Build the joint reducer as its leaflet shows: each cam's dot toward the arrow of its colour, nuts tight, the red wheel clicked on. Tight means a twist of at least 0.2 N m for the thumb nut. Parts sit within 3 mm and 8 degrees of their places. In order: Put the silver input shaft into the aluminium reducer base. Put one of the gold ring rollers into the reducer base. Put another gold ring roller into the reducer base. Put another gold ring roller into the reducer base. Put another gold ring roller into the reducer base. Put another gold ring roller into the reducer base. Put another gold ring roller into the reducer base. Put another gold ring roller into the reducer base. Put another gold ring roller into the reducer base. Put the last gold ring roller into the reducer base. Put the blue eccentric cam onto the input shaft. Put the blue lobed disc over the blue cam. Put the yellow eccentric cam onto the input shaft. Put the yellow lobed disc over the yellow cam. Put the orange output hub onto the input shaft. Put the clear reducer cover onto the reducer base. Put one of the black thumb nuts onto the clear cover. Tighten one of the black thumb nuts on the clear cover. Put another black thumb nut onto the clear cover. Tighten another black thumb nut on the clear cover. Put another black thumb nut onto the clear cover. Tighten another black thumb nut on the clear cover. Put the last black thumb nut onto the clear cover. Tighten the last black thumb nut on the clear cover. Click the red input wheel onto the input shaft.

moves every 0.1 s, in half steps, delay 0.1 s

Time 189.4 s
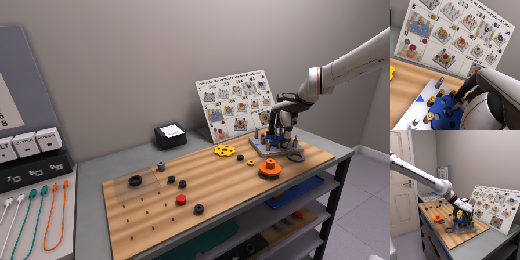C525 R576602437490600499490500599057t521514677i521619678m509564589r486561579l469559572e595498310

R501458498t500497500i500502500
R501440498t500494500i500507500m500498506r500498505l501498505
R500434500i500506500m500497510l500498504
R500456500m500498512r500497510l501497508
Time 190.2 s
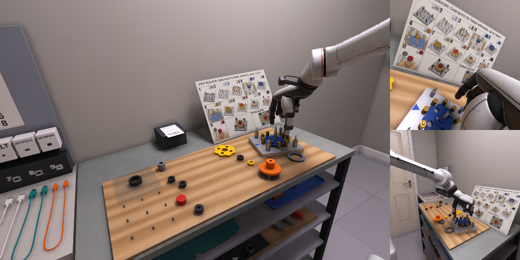C525 R576589437490600499490500599065t521507677i521625678m509562604r486558590l469556580e596497306

Rt500498500i500504500
Rt500491501i500511501l501499502
Rt500483500i500515500
Rt500481499i500518498r500499501l501500502
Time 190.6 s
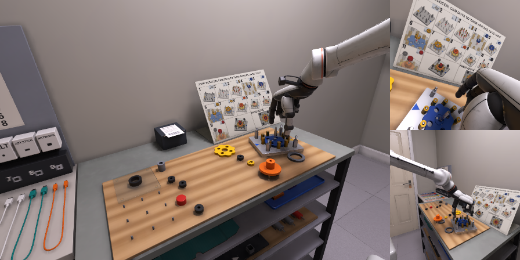C525 R576589437490600499490500599080t521498678i521637679m509562605r486558592l470555583e596497306

Rt500486498l500500502
Rr500500501
hold
hold
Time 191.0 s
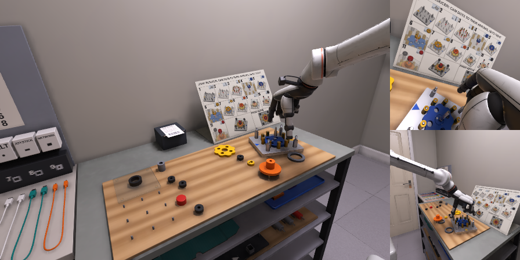C525 R576589437490600499490500599099t521485675i521648676m509562605r486557594l469555584e596497306

Rl501500500
hold
R497496497500502500500t500508502i500491502
R487486488501510498500t500513502i500486502
R476478476499520497500t500516501i500484501
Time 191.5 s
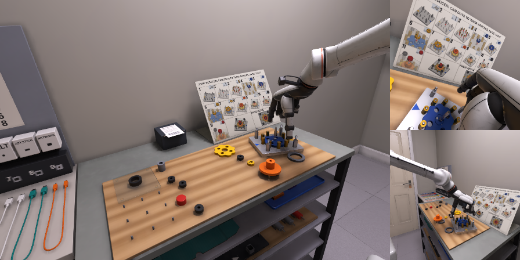C525 R575588437490600499491500600093t521488676i521643677m509562605r486557594l470555584e596497304

R461482463499526496500t500511500i500488500
R452490458499530496500t500509500i500489500
R446496452500532494500t500511500i500488500
R440500445498534493500t500512500i500488500
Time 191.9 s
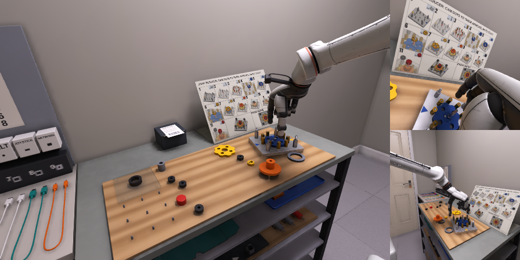C525 R567585429493600501512500599069t521504677i521626678m509562605r486557594l470555584e595496296

R432506441498534493500t500510500i500489498
R432512441500534494500t500509500i500488489
R431524439500536494500t500509497i501488483
R432536443500536494500t500509491i502489481
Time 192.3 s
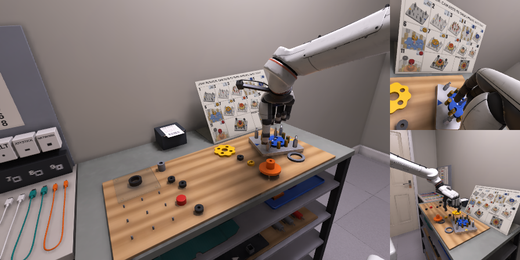C525 R553587416498600503538498593047t521517677i521608672m509562605r486557594l470555584e594496295

R440552450498532493500t501510484i502491489
R459566464497522495500t501507484i501497495
R477566480496512499500t500504491i500497499
R489560488t501505493i500498500
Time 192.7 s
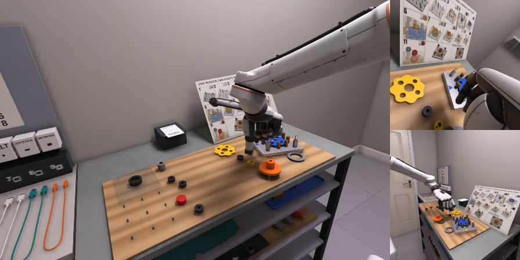C525 R542599407502600504556495583030t522529660i524599656m509562605r486557594l470555584e587497302

R497540495t501504495
R501516498500500500500t501504496
Rt501503499
Rt501503500
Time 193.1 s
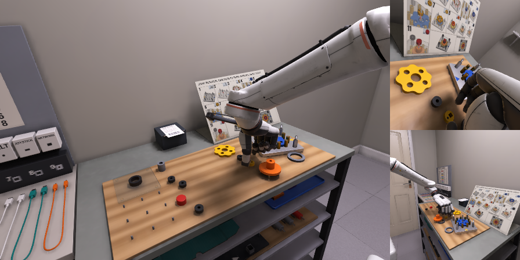C525 R541606407503600503557496582024t523534655i524597657m509562605r486557594l470555584e585497304

Rt501503500
R503504499
R502514501t500501500
R502522501
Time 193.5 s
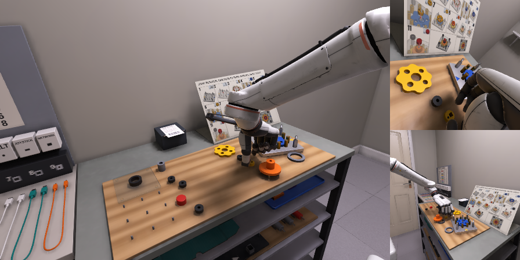C525 R541607407503600503557496582021t524537655i524597657m509562605r486557594l470555584e585497304

R503524499
R501520498500500500500
R500514500
R500508500
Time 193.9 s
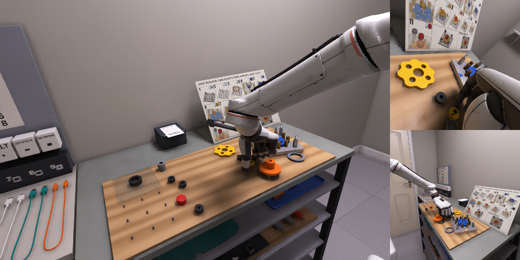C525 R541612407503600503557496582021t524537655i524597657m509562605r486557594l470555584e583498306

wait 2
Rt501505500i501494500
Rt500511500i501489500
Ri501488500
Rt500508500i501495500
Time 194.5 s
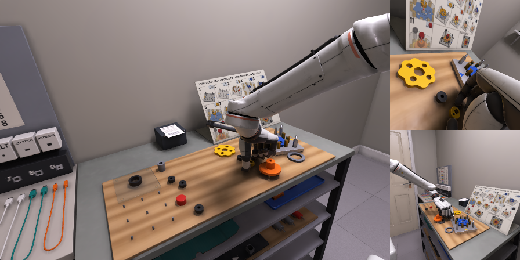C525 R541612407503600503557496582011t524544655i525589657m509562605r486557594l470555584e583498306

Rt500494499i500499499
Rt501496498i501497498m500500498r500500498l500501498
Rt500497499m500500495r500500496l501500496
Rt501503500i501495499r500500496l501501496
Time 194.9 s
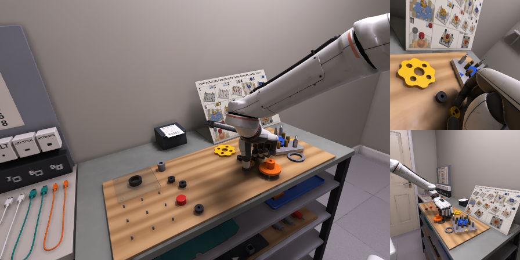C525 R541613407503600503557496582012t524541654i525587656m509562604r486557593l470556583e583498306

Rt500504500i500495499m500500495r500500496l501501496
R502494501t500504499m500500496r500500496l501501496
R500482500t500504499m500500496r500500496
R494468498500496500500m500500496r500501496l500501497
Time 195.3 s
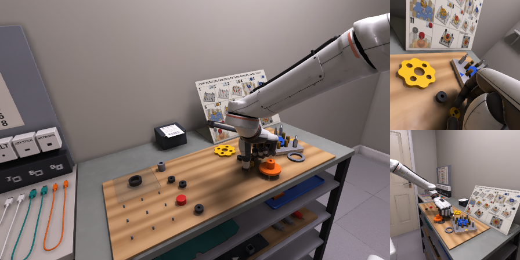C525 R541612407503600503557496582010t524542654i525585656m509562598r486557587l470557578e584498306

R484458499500486500500m500500496r500501496l500501497
R470458501500476500500m500501496
R456466501500470500500r499501497l500501498
R446476500500466500500
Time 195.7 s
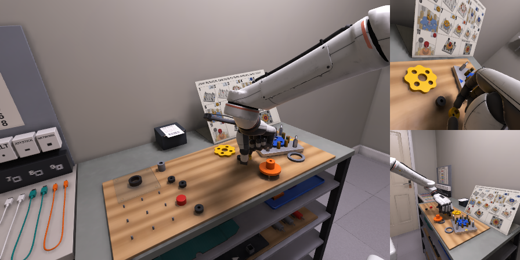C525 R536604407503600503546496589010t524542654i525585656m509562593r486558583l470558575e586497302

R439480500499464502500
R435484501499464502500r500502499
R433488500499464502500
R429490501501464503500
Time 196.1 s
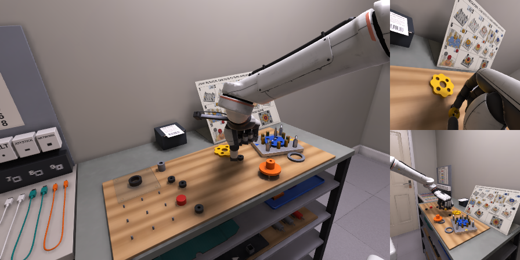C525 R523600407502600503521497598010t524542654i525585656m509563592r486559582l469559574e585497303

R429490501501464503500
R429492501499464504500
R427494500499464504500
R424494501501464504500
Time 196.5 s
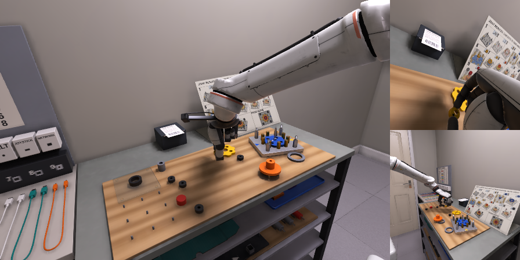C525 R507598407501600503494497600010t524542654i525585656m509563592r486560581l469559574e582498305

R423494499501464503500
R425496500501466503500
R424498501501464504500
R426498502499464504500
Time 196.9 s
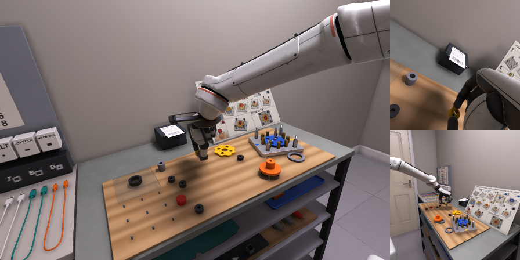C525 R489598407501600503467497594010t524542654i525585656m509563592r486560581l469559574e576500310

R429498501499466504500
R427500500501464504500
R429502501501464504500
R432504502499464504500
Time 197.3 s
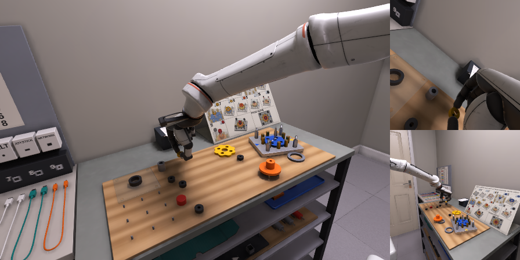C525 R473598408500600503443497582010t524542654i525585656m509563592r486560581l469559574e569504316

R435508501499464504500
R446516500499472504500
R460524500501480504500
R477522501501490504500
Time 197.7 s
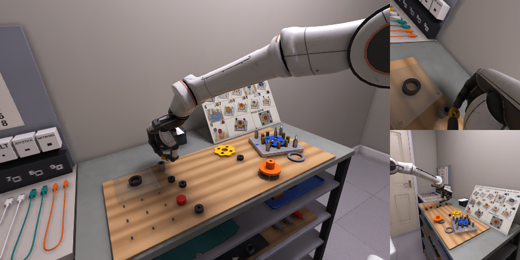C525 R460601408499600502425498566010t524542654i525585656m509563592r486560581l469559574e562509322

hold
R500500500499500504500
hold
hold
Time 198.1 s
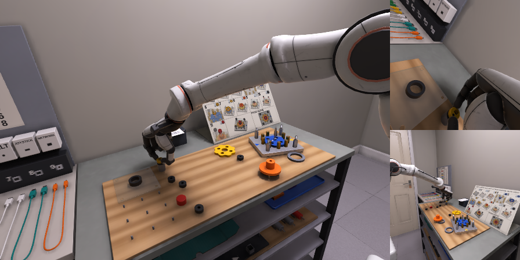C525 R457603408498600502423497564010t524542654i525585656m509563592r486560581l469559574e561509323

R502502501497502501500
R502506501
R502508501
R502506501498500499500
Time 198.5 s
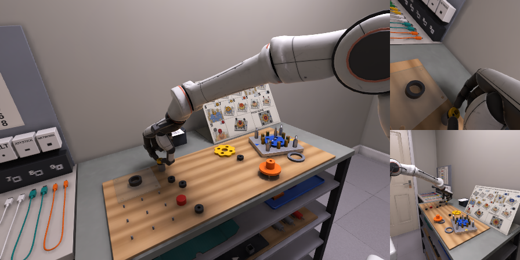C525 R457604408497600501424497565010t524542654i525585656m509563592r486560581l469559574e561510323

hold
hold
hold
Rt501503500i500499502m500501500
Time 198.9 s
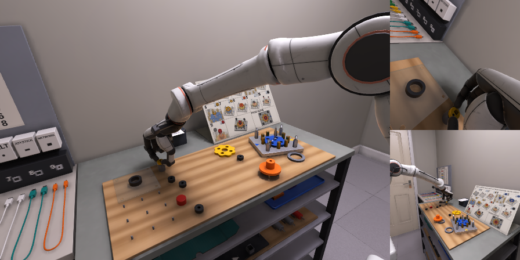C525 R457605408497600500424498565010t524542654i525585656m509563592r486560581l469559574e561510324

Rt502497509i498512514m500500502r500500501
Rt500475521i495537522m500499506r500499502l501499502
Rt494457522i495555517m500498510r500498506l501497504
Rt496449515i499548505m500499511r500496507l501497505
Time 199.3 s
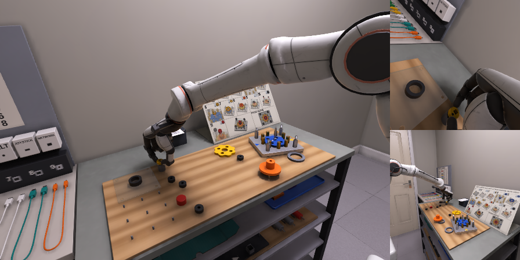C525 R457602409496600501424496565024t525541666i521610676m509562596r486559583l470558575e561510324

Rt498459502r500498509l500498507
Rt501480497i502509498l500500506
R503494499r500501505
Rt500496499l501500502
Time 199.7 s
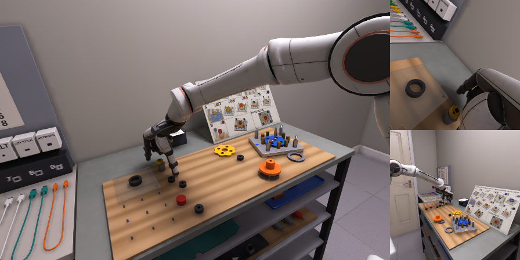C525 R457605408497600500424498565096t522487676i522646677m509561605r486557592l470555583e561510324

Rr500500501
R503498499500504500500t500508501i500490502
R502492501497516503500t500512501i500484502
R502488501496528505500t500512501i500483501
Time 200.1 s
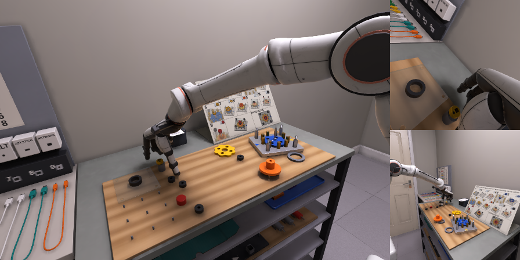C525 R457605408497600500426498567092t522489676i522643677m509561605r486557594l470555584e561510323

R504486499494534505500t499512500i499488500
R504486499494534505500t499513500i499488500
R504488499494534505500t500513500i500487500
R504488499494534505500t500512500i500488500
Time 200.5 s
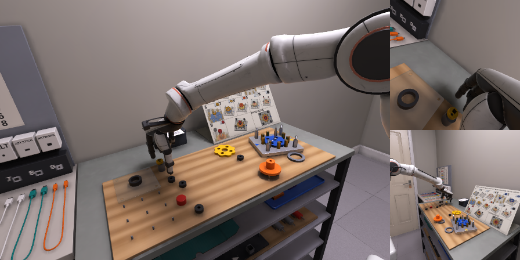C525 R457602408492600497445498583066t521505677i521624678m509561605r486557594l470555584e561509321

R504488499494532505500t500511500i500488500
R504488499497528503500t500511500i500488500
R503492499499516502500t500510500i500488500
Rt500510500i500488500
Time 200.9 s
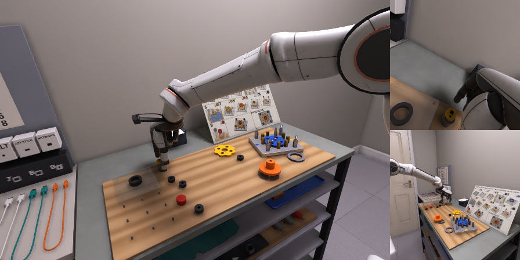C525 R458600408488599495464500593045t521519677i521608678m509561605r486557594l470555584e560508320

Rt500510500i500489500
Rt500510500i500495500
Rt500510500i500496500
R503498499t500501500i500497500
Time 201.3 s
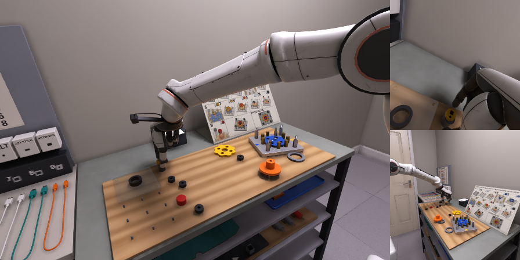C525 R458600408488599496465500594027t521531677i521597678m509561605r486557594l470555584e560509320

Rt500499500i500499500
Rt500503500i500499500
R503498499t500504499i500497499r500500499
Rt500501500i500499500r499500500
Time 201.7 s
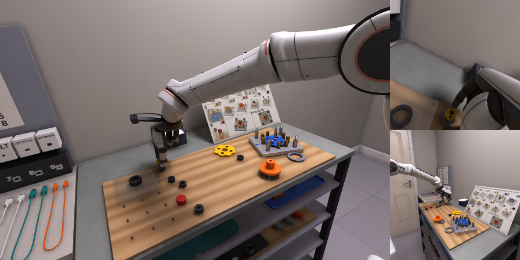C525 R458600408488599496465500594024t521534677i522596678m509561605r486557594l470555584e560508320

R503498499t500501500
Rt500503500i500497500m499500499r500500499
Rt500503500i499500500m499500501r501500500
Rt500501500i500499500
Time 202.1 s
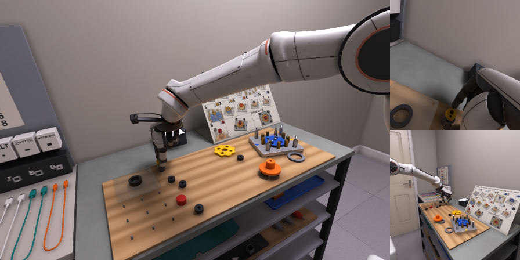C525 R458600408488599496465500594019t521537676i522594678m509561604r486557593l470555584e560508320

R502498501500508500500t500505500i500494500
R499498504500518500500t500510500i501488500r499500500
R497498503500516500500t500511500
Rt500509500i500494500
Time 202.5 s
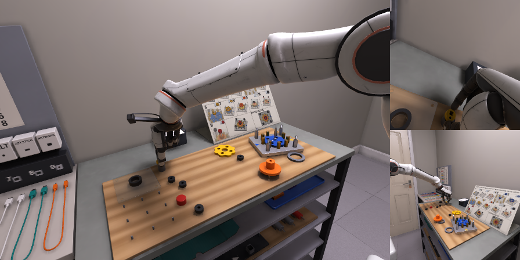C525 R457600409487599497474500596010t521543677i522587679m508561606r486557594l470555584e559509320

R503494499t500501499i500497498m500500499
R503488499t501504498i501492497m500500496r500501497l500501498
R508470500500496500500t501506497i502490496m500499495r500500496l501500496
R518452503500490500500t501509497i501493498m500500495r500500496l501501496
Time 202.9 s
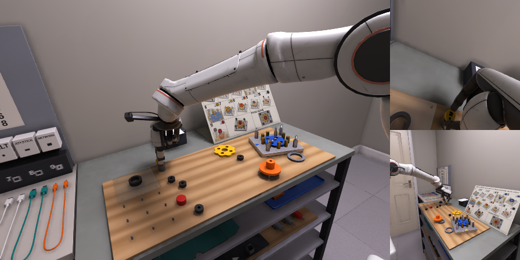C525 R458597409488599497473500596010t521542677i522585678m509562603r486557591l470556582e560509319

R543444511500480500500t501510497i501493498m500500495r500500496l501501496
R568448517498470499500m500500495r500500496l501501496
R587458523498464499500i501492498m500500496r500501496
R591470524499464502500t501509498m500500496r500501496l500501497
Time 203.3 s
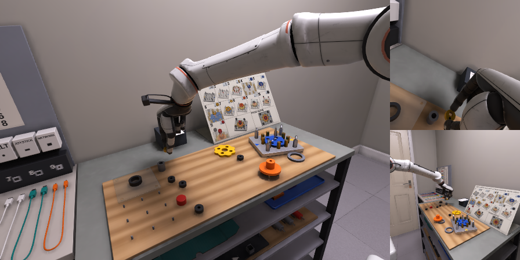C525 R470587412489599494454500589009t522543676i523585678m509562597r486557586l470557577e570504317

R595478524499466502500m500500496r500501496l500501497
R597480524498466499500
R603482526498466499500m500500496r500501496l500501497
R603486526497468501500
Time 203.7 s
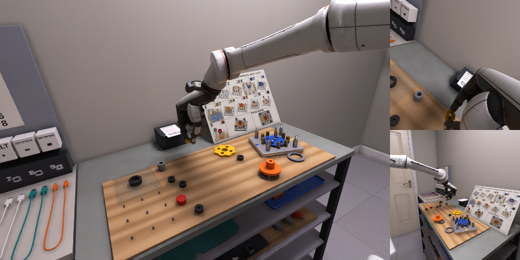C525 R491583417491599492433500574009t522543676i522585678m509562593r486558582l470558574e579501316

R611488528497466501500m500501497r500502498
R609490526498466499500
R607492525498466499500m500502498r499502499l500501499
R609492528498466499500
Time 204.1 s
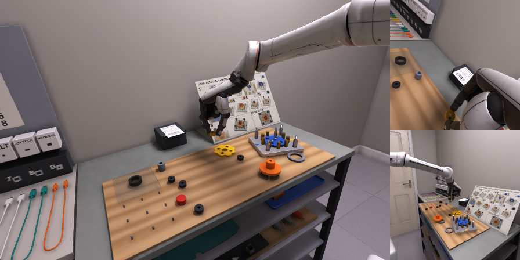C525 R514580422493599490416499555010t522543676i522585678m509563590r486560580l469559573e586501320

R611494528498466499500
R609494526496466499500
R609496526497466497500
R609498528497466497500
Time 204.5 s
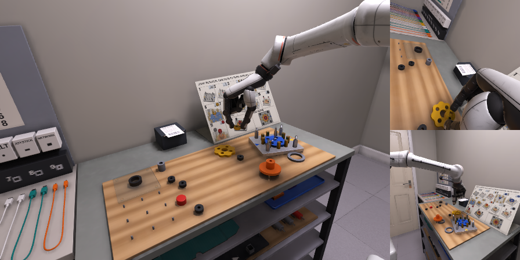C525 R537579428495599489405499531010t522543676i522585678m509564589r486560580l469560572e590504329

R609500526497466497500
R609504526496464499500
R605506525496464499500
R593512523497466497500
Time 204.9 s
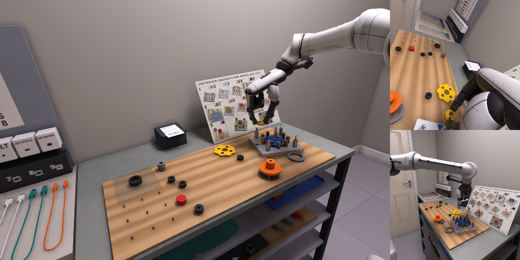C525 R560579434498599488400498506010t522543676i522585678m509564589r486560580l469560572e596511342

R574518517497472497500
R555526511497482497500
R534524504497490497500
R515512500
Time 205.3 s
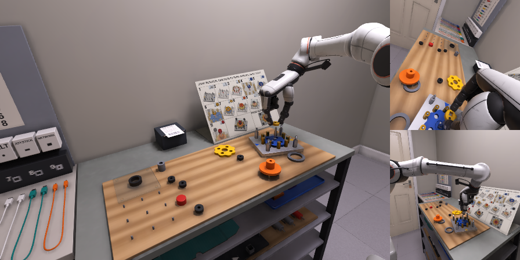C525 R573584437500599488400499491010t522543676i522585678m509564589r486560580l469560572e600518350

hold
R501498498
hold
hold
hold
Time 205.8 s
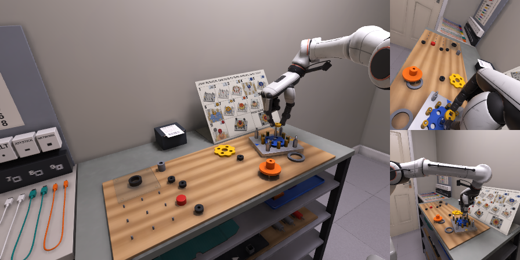C525 R573584437501599487400500490010t522543676i522585678m509564589r486560580l469560572e600519351

R499498497
R497498497
hold
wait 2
R500500500501500498500
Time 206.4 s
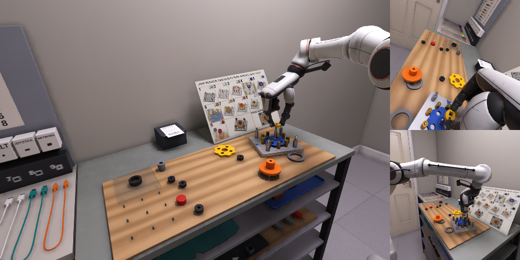C525 R573584437501599487400500490010t522543676i522585678m509564589r486560580l469560572e600519351

R499504502499500496500
R498506499
R499508497
R501508496
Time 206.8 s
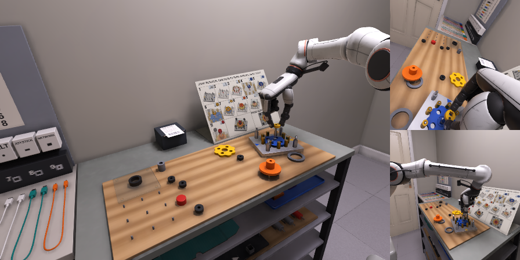C525 R573586438503599486400502490010t522543676i522585678m509564589r486560580l469560572e599520352

R501512498
R501520498
R501528498
R501532498
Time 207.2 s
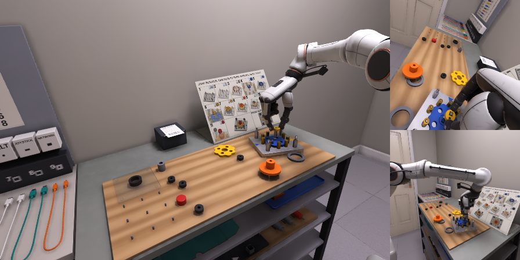C525 R573591438503599486400502490010t522543676i522585678m509564589r486560580l469560572e599520352

R501536498
R501530498
R501520496502500501500
R499510496
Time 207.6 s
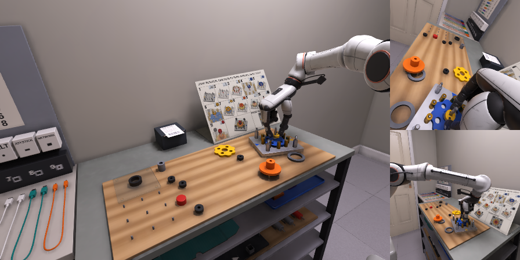C525 R573598438503599486400502490010t522543676i522585678m509564589r486560580l469560572e599520353

R501508498
R501506498
R501506498
hold
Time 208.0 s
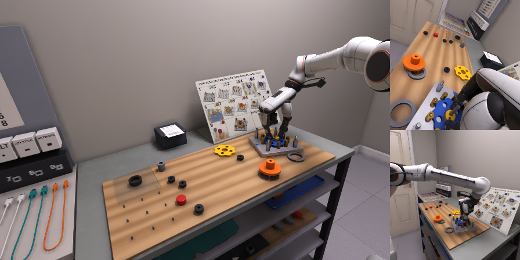C525 R573600438503599487400502490010t522543676i522585678m509564589r486560580l469560572e599520353

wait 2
Rt501505499i501496499
Rt500499500i500499500
Ri500501500
R501492498t500498500i500502500
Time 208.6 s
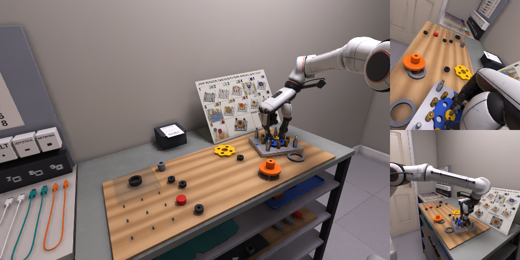C525 R573600438503599487400502490012t522542676i523586678m509564589r486560580l469560572e599520353

R501472498t500498500i499503500
R501448496t500497500i499503500
R501426496t500496500i499507500m500497504r500500504l501498504
R499420497t500498500m500499505r500498505l500498504
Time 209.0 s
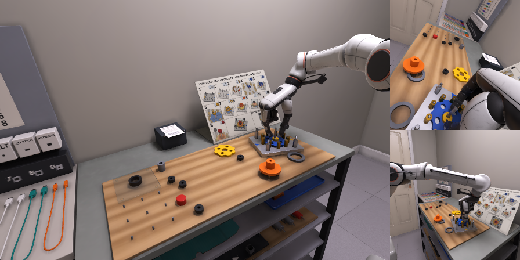C525 R573592438503599487400502490016t521539676i522589678m509564589r486560580l469560572e599519351

R499448497m500498511r501496506l501497508
R499482497r500498507l500499504
Rm500500505
Rm500500503r500500506l500500502
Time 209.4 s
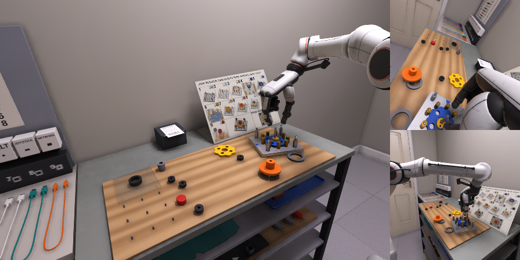C525 R573583438503599487400502490019t521538676i522595678m509561600r486557588l469557579e599519351

Rm500500503r500500502
Rt500495502i499508502l501500502
Rt499479504i498525503m500500502l501499502
Rt500462502i499537501m500501502r500500501
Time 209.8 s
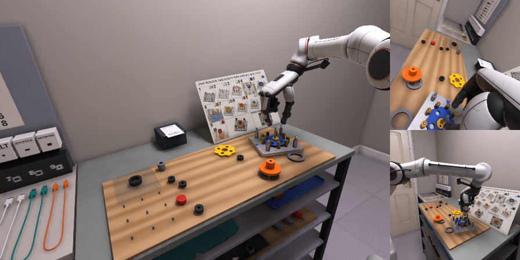C525 R573583438503599487400502490024t521535677i521599680m509561603r486557591l469557581e599519351

Rt501458498i501543496m500500503r500500502l500500502
Rt501466495i501530495r500500503l500500502
Ri501516496r500500502
Rl501499501
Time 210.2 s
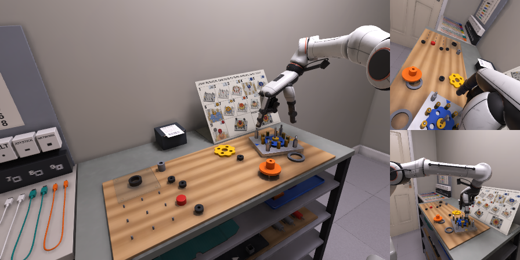C525 R573583438503599487400502490094t522489676i521646677m509561606r486557593l469556584e599519351

hold
hold
hold
R493490496500512500500t500509501i500496501
R485482493501524498500t500514501i500490501
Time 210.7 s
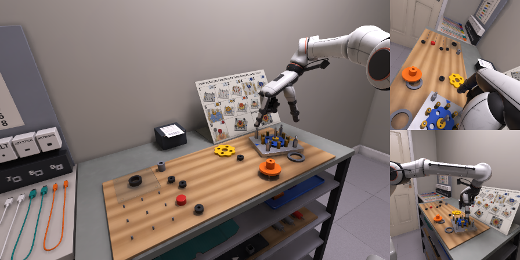C525 R572583438502599486400502494096t522486676i521646677m509561606r486557594l470555584e599518350

R478482491503530497500t500516501i500488501
R472490489505534497500t500513500i500490499
R468496488505538497500t500513500i500491499
R466500489504538499500t500514500i500489500
